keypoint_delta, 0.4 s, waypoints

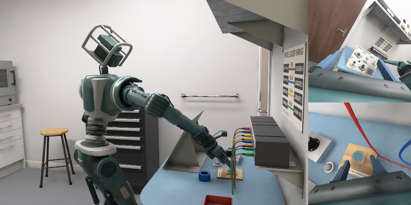R 341 464 1272, 63 76 14, 23 0 -97, 60. L -132 136 1969, 90 7 -43, -38 -36 -85, 110. Base. Camera 528, 0 12 99, 100 3 0

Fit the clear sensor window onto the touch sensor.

R525530511
